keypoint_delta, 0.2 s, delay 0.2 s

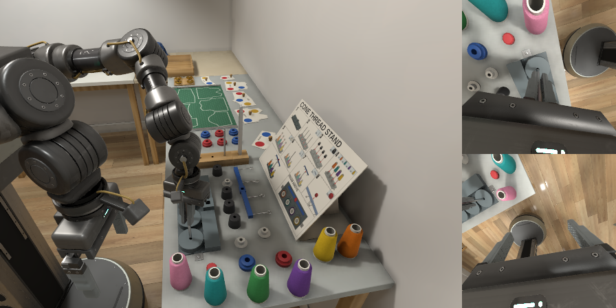R -207 408 280, 0 100 0, -4 0 -100, 110. L -114 566 502, -5 99 -14, -94 0 34, 7. Base. Camera 675, 0 57 82, 100 -1 0

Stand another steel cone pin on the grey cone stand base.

R500500500 L501513501506499498492499502 B500500500
